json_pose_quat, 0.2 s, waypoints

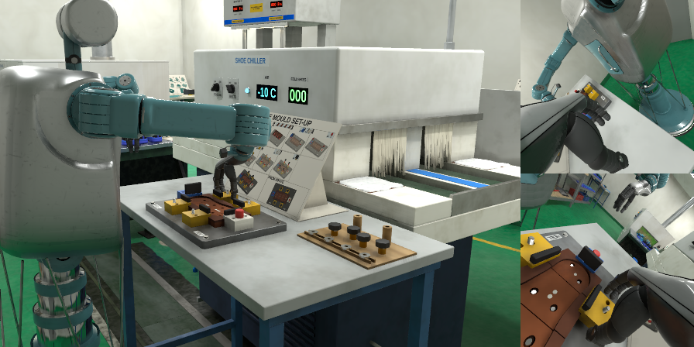R 476 -38 52, 0 0 -100, 0 100 0, 64, tips 15 7 124, 21 86 126, 4 86 125. L 315 321 153, 0 0 -100, 18 98 0, 64, tips 15 -7 124, 21 -87 126, 4 -86 125. Base. Camera -230 -1279 442, 54 81 -23, 83 -55 1
{"right": {"position": [0.476, -0.038, 0.052], "rotation": [0.001, 0.000, -1.000, 0.001], "gripper": 0.064, "thumb": [0.015, 0.007, 0.124], "index": [0.021, 0.086, 0.126], "middle": [0.004, 0.086, 0.125]}, "left": {"position": [0.315, 0.321, 0.153], "rotation": [0.001, -0.088, -0.996, 0.001], "gripper": 0.064, "thumb": [0.015, -0.007, 0.124], "index": [0.021, -0.087, 0.126], "middle": [0.004, -0.086, 0.125]}, "base": [0.000, 0.000, 0.000]}

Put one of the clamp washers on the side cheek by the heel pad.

{"right": {"position": [0.476, -0.039, 0.076], "thumb": [0.015, 0.008, 0.124], "index": [0.021, 0.086, 0.125]}, "left": {"gripper": 0.065}}
